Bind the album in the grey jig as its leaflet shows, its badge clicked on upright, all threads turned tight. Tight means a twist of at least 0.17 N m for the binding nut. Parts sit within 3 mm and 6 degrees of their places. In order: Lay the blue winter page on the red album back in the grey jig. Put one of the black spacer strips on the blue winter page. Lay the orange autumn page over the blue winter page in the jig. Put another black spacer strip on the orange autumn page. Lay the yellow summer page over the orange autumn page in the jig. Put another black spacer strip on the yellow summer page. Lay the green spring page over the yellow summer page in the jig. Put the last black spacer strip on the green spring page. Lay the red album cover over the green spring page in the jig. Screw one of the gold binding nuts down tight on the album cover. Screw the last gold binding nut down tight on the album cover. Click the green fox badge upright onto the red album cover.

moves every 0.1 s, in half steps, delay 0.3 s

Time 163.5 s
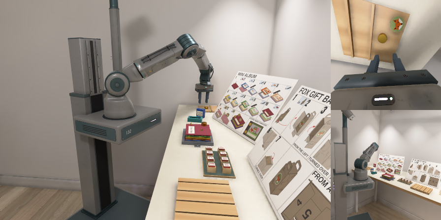C515 R566586609499599512405502470038e527497530

R506500481490460497500
R505500485493472498500
R503500490496482499500
R501500496497492499500
hold
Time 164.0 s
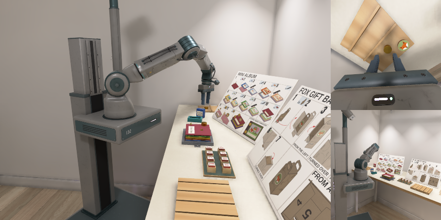C515 R568586602499600501425500434038e528499529

hold
R501502496500494500495
R501506491500486500500e506508487
R502512487502480499500
R504516486502478499500
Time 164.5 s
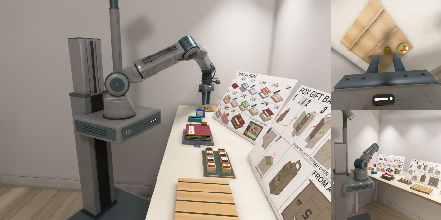C515 R569586601500600500429500429037e528499529

R503522490500486500500
R499528496
R500520500
R500506500500500500484
hold
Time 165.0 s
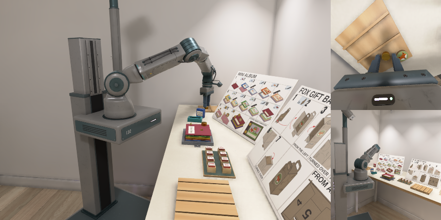C515 R569591598500600500440500420033e529501526

hold
hold
R500496500
R500478500502498499500
R498456494504496494490
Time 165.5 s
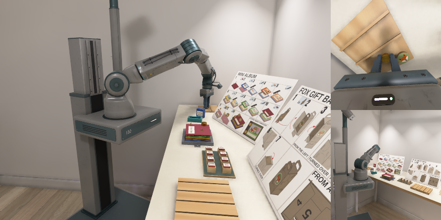C515 R569593598500600500440500420023e530503527

R492442471512490481500
R488436443517482469500
R488436413518478462500e440396390
R493444396515476459500e424400391
R499454384507474459500e413408410
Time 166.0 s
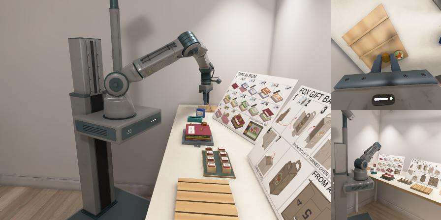C515 R568581592514599508448514416023e524488516

R500462379497476463500e408418433
R496474374489478474500e419438444
R491484372480478486500e430456446
R482490371476478493500e438470445
R474496371475478500500
